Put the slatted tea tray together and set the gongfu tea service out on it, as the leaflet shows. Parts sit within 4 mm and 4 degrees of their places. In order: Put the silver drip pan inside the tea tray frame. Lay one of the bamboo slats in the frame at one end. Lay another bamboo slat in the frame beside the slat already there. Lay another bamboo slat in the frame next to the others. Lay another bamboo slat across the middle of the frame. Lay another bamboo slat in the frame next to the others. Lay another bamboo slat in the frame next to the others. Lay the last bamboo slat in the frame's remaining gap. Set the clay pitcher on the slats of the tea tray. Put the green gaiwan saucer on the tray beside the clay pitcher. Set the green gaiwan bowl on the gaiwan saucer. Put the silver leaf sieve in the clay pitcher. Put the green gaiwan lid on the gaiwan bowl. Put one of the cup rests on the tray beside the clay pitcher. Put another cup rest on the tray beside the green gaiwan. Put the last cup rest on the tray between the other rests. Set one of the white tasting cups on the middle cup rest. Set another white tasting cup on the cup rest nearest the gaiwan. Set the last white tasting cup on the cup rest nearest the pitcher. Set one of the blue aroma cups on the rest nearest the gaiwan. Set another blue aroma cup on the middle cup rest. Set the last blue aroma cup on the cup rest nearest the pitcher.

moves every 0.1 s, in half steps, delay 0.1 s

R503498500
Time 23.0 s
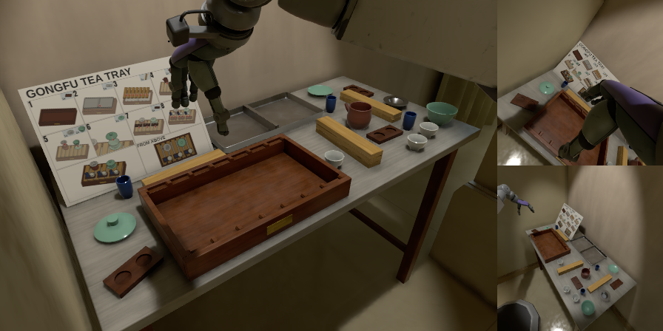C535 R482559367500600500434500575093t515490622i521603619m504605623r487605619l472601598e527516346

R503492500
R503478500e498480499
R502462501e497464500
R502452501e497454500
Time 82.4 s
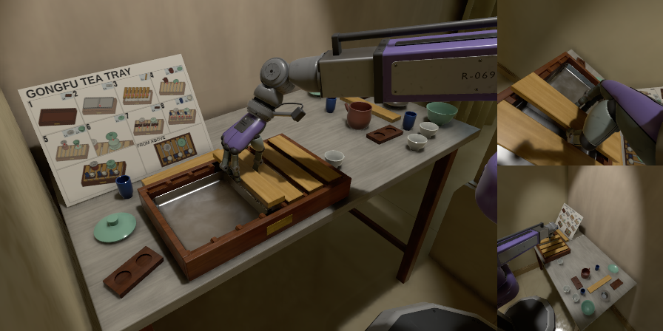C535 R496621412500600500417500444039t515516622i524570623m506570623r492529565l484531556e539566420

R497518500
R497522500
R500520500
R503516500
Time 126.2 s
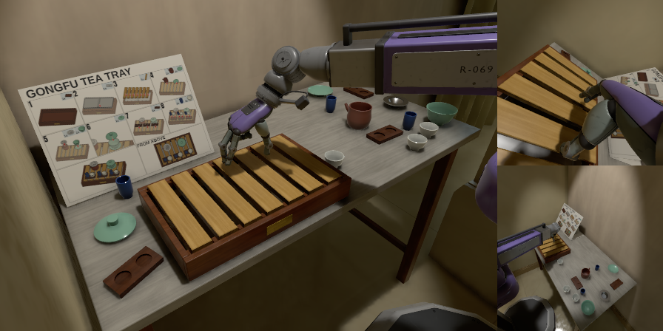C535 R500616425497600498408496460091t515494622i524600620m506601623r491531579l482532570e547562427

R590498579501510496500
R589498581503510497500
R587498580501510498500
R588498578501510498500
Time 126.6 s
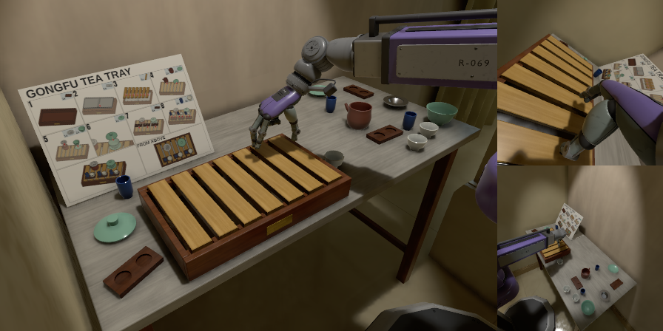C535 R518616441497600499406497466091t515494622i524600620m506601623r491531579l482532570e563562438

R588496578501510498500
R588496578500510497500
R589498581500510497500
R589498581503510497500
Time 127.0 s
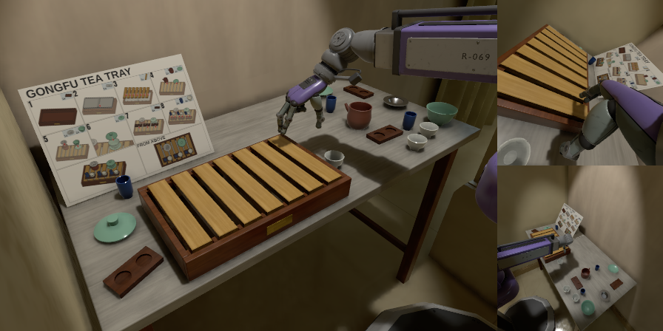C535 R536615457497600499404497473091t515494622i524600620m506601623r491531579l482532570e578561449

R589498581503508497500
R587498580501508498500
R587498580500510497500
R587498580500510497500
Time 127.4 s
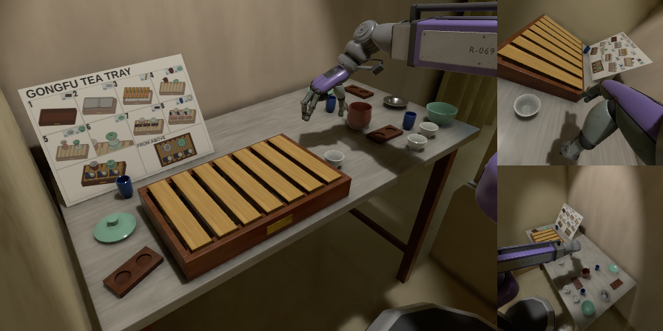C535 R554615473498600499402498479091t515494622i524600620m506601623r491531579l482532570e593561461

R589498581501510498500
R590498579501510498500
R587498577503510497500
R583498576501510496500
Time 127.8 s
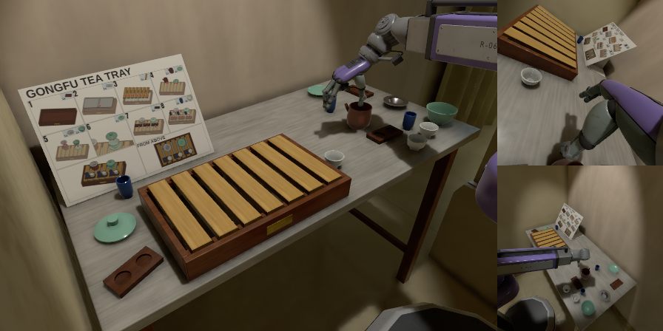C535 R572615489498600499401498486091t515494622i524600620m506601623r491531579l482532570e607561474

R572500567500508497500
R563502556501506498500
R538510535501504498500
R520518517
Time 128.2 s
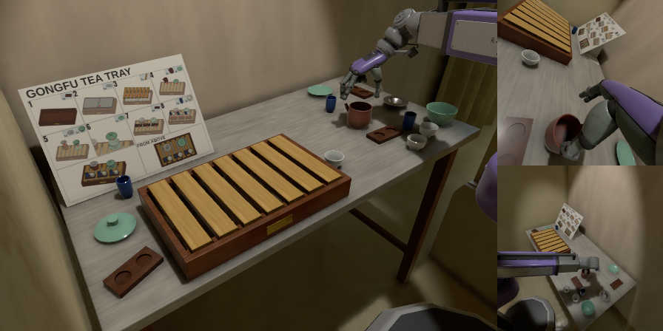C535 R587615503499600499400499492091t515494622i524600620m506601623r491531579l482532570e619561485

R506514505
hold
hold
hold
hold
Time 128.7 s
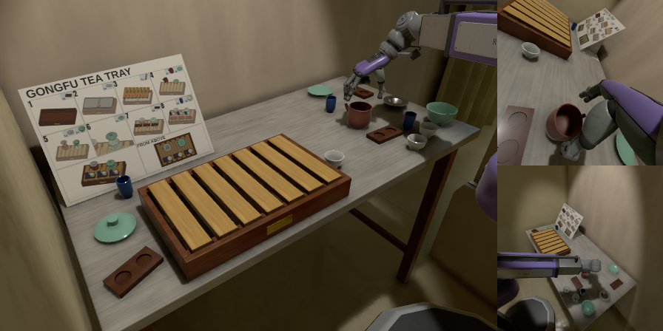C535 R589617505500600500400500493091t515494622i524600620m506601623r491531579l482532570e621563487

hold
hold
R500500497
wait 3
R497510500
R496524499
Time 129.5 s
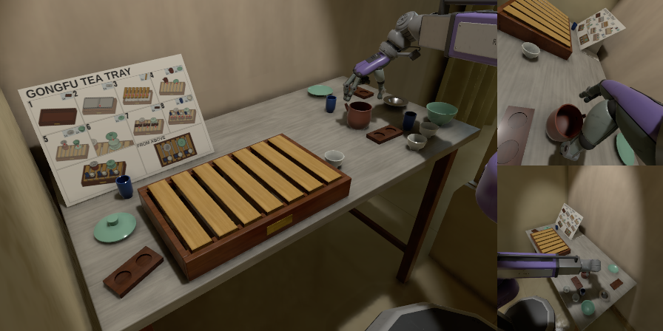C535 R589618505500600500400500493091t515494622i524600620m506601623r491531579l482532570e621563486

R496538499
R498540499
R500534500
R501522498
